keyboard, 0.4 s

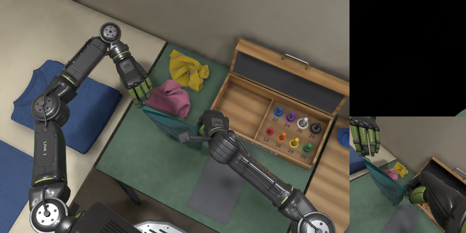R 28 1257 421, -26 97 3, 12 0 99, 0, tips 16 47 123, 24 55 127, 5 49 125, -13 47 122, -28 49 110. L -167 1260 520, 28 82 -50, -39 58 72, 0, tips 14 -56 120, 24 -56 127, 5 -39 121, -13 -47 122, -27 -49 109. Base. Camera 2371, -4 94 35, 100 4 0

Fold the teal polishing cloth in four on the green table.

-
